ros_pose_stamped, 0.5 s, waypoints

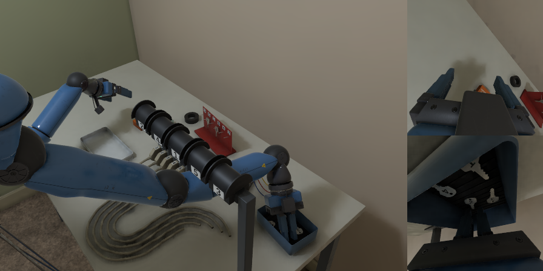R 450 -667 27, -47 -40 -79, 64 -77 0, 14. L 741 146 121, 74 -8 -67, 18 -93 31, 94. Camera -180 -774 887, 68 39 -62, 46 -88 -5
right_pose: {position: {x: 0.4501, y: -0.6671, z: 0.0268}, orientation: {x: 0.889, y: 0.324, z: -0.305, w: 0.111}}
right_gripper: {position: 0.0138}
left_pose: {position: {x: 0.7406, y: 0.1458, z: 0.1207}, orientation: {x: 0.902, y: 0.149, z: 0.392, w: 0.107}}
left_gripper: {position: 0.0940}

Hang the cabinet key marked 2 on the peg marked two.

right_pose: {position: {x: 0.4523, y: -0.6659, z: 0.0215}, orientation: {x: 0.884, y: 0.322, z: -0.319, w: 0.117}}
left_pose: {position: {x: 0.7412, y: 0.1458, z: 0.1201}, orientation: {x: 0.902, y: 0.149, z: 0.391, w: 0.107}}
